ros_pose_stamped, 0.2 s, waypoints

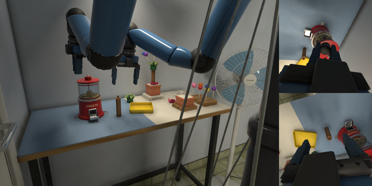R 488 -10 196, 12 6 -99, 27 96 10, 94. L 629 156 251, 25 0 -97, 96 -8 25, 29. Camera -177 426 373, 75 -59 -28, -62 -79 -1
right_pose: {position: {x: 0.4878, y: -0.0100, z: 0.1960}, orientation: {x: 0.140, y: 0.988, z: 0.041, w: 0.055}}
right_gripper: {position: 0.0940}
left_pose: {position: {x: 0.6288, y: 0.1561, z: 0.2508}, orientation: {x: 0.729, y: 0.673, z: 0.093, w: 0.089}}
left_gripper: {position: 0.0285}

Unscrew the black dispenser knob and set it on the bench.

right_pose: {position: {x: 0.4881, y: -0.0102, z: 0.1959}, orientation: {x: 0.140, y: 0.988, z: 0.040, w: 0.055}}
left_pose: {position: {x: 0.6184, y: 0.1751, z: 0.2504}, orientation: {x: 0.845, y: 0.518, z: 0.096, w: 0.091}}
left_gripper: {position: 0.0203}
